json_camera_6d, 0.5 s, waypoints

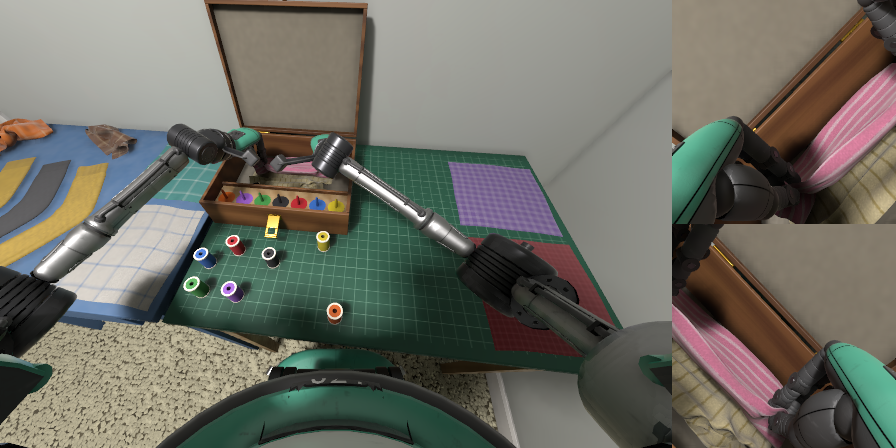R -39 -158 621, 0 31 95, -16 -94 30, 0, tips 14 39 125, 22 50 126, 4 54 125, -12 47 122, -28 49 109. L -211 -177 630, 4 32 95, -32 90 -29, 0, tips 14 -40 126, 22 -54 127, 4 -57 126, -12 -48 121, -27 -49 109. Base. Head 0 48. Camera 483, 0 -57 -82
{"right": {"position": [-0.039, -0.158, 0.621], "rotation": [-0.987, 0.152, -0.053, -0.161, -0.939, 0.304], "gripper": 0.000, "thumb": [0.014, 0.039, 0.125], "index": [0.022, 0.050, 0.126], "middle": [0.004, 0.054, 0.125], "ring": [-0.012, 0.047, 0.122], "little": [-0.028, 0.049, 0.109]}, "left": {"position": [-0.211, -0.177, 0.630], "rotation": [0.948, 0.286, -0.139, -0.315, 0.904, -0.287], "gripper": 0.000, "thumb": [0.014, -0.040, 0.126], "index": [0.022, -0.054, 0.127], "middle": [0.004, -0.057, 0.126], "ring": [-0.012, -0.048, 0.121], "little": [-0.027, -0.049, 0.109]}, "base": [0.000, 0.000, 0.000], "head": [0.000, 0.839]}

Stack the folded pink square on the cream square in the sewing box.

{"right": {"position": [-0.041, -0.132, 0.624], "rotation": [-0.986, 0.157, -0.063, -0.169, -0.928, 0.333], "gripper": 0.000, "thumb": [0.016, 0.050, 0.121], "index": [0.021, 0.045, 0.123], "middle": [0.004, 0.053, 0.124], "ring": [-0.012, 0.048, 0.122], "little": [-0.027, 0.050, 0.109]}, "left": {"position": [-0.213, -0.149, 0.633], "rotation": [0.948, 0.280, -0.150, -0.314, 0.893, -0.323], "gripper": 0.000, "thumb": [0.016, -0.053, 0.122], "index": [0.021, -0.045, 0.124], "middle": [0.004, -0.055, 0.125], "ring": [-0.012, -0.048, 0.121], "little": [-0.027, -0.049, 0.109]}, "base": [0.000, 0.000, 0.000], "head": [-0.001, 0.839]}
